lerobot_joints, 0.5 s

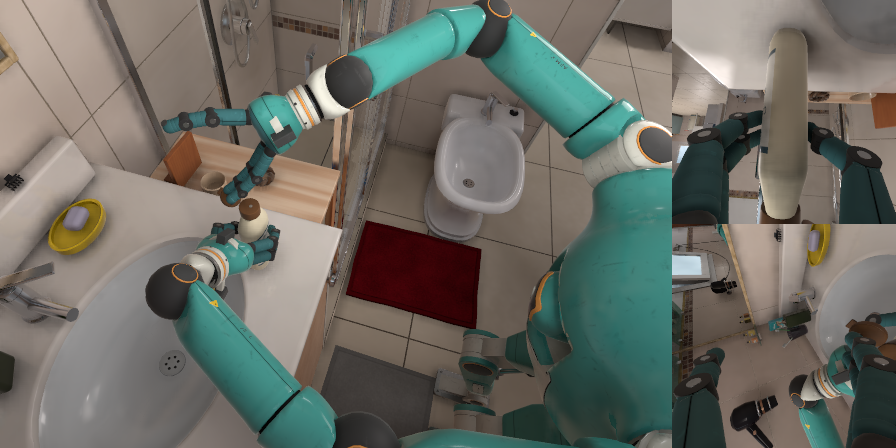R joints 125 61 -82 91 -115 26 52, 717 -7 278, 72 61 -34, -36 -9 -93, 126, tips 0 -75 146, 12 73 147, -12 74 147. L joints 104 37 -56 44 -55 74 18, 669 -16 98, -6 -81 -58, 100 -7 0, 36, tips 0 27 145, 12 -27 146, -12 -25 146. Torso joints 371. Camera 450 323 714, 11 -54 -83, -96 -28 5
{"right_j1.pos": 124.9, "right_j2.pos": 61.2, "right_j3.pos": -82.5, "right_j4.pos": 91.5, "right_j5.pos": -114.6, "right_j6.pos": 26.2, "right_j7.pos": 52.2, "right_grip.pos": 100, "right_thumb_x.pos": 0.0, "right_thumb_y.pos": -75.0, "right_thumb_z.pos": 145.5, "right_index_x.pos": 11.5, "right_index_y.pos": 73.3, "right_index_z.pos": 147.1, "right_middle_x.pos": -11.5, "right_middle_y.pos": 73.7, "right_middle_z.pos": 146.7, "left_j1.pos": 104.0, "left_j2.pos": 36.6, "left_j3.pos": -55.6, "left_j4.pos": 44.2, "left_j5.pos": -55.3, "left_j6.pos": 73.5, "left_j7.pos": 18.1, "left_grip.pos": 28, "left_thumb_x.pos": 0.0, "left_thumb_y.pos": 27.0, "left_thumb_z.pos": 145.1, "left_index_x.pos": 11.5, "left_index_y.pos": -26.5, "left_index_z.pos": 146.2, "left_middle_x.pos": -11.5, "left_middle_y.pos": -25.4, "left_middle_z.pos": 146.1, "t1.pos": 371.4}

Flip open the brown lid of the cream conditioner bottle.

{"right_j1.pos": 133.7, "right_j2.pos": 68.9, "right_j3.pos": -80.8, "right_j4.pos": 97.8, "right_j5.pos": -102.3, "right_j6.pos": 33.2, "right_j7.pos": 46.7, "right_grip.pos": 100, "right_thumb_x.pos": 0.0, "right_thumb_y.pos": -74.9, "right_thumb_z.pos": 145.6, "right_index_x.pos": 11.5, "right_index_y.pos": 73.4, "right_index_z.pos": 146.6, "right_middle_x.pos": -11.5, "right_middle_y.pos": 73.6, "right_middle_z.pos": 146.8, "left_j1.pos": 105.5, "left_j2.pos": 37.4, "left_j3.pos": -55.5, "left_j4.pos": 44.9, "left_j5.pos": -55.2, "left_j6.pos": 74.2, "left_j7.pos": 19.7, "left_grip.pos": 17, "left_thumb_x.pos": 0.0, "left_thumb_y.pos": 1.6, "left_thumb_z.pos": 135.2, "left_index_x.pos": 11.5, "left_index_y.pos": -5.8, "left_index_z.pos": 139.5, "left_middle_x.pos": -11.5, "left_middle_y.pos": -5.8, "left_middle_z.pos": 139.5, "t1.pos": 371.5}
